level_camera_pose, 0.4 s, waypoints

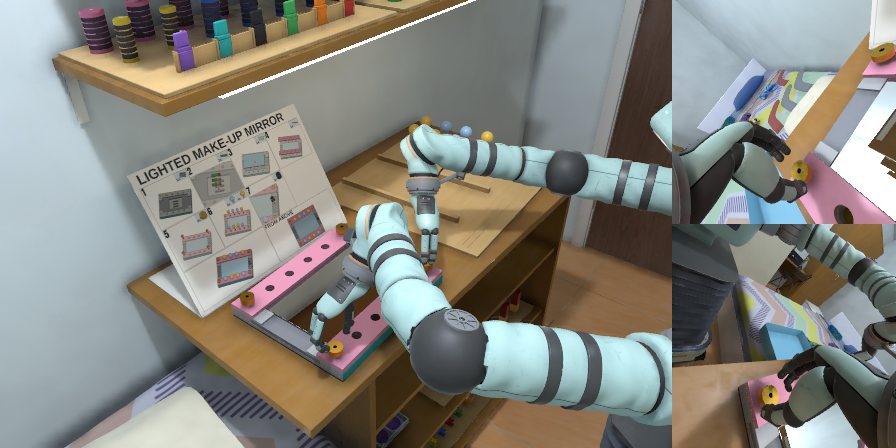R 149 678 896, 0 100 0, -10 0 -100, 37, tips 13 15 105, 18 64 105, 4 64 105. L -34 678 676, 0 100 0, 77 0 63, 37, tips 13 -15 105, 18 -64 105, 3 -64 105. Base. Camera 754, -3 56 83, 100 5 0
R537670474500600500490500400037t500500500i500500500m500500500 L491670419500600500577500563037t500500500i500500500m500500500 B500500500

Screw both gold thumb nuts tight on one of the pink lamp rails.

R537675473500600500490500400037 L491675418500600500577500564036
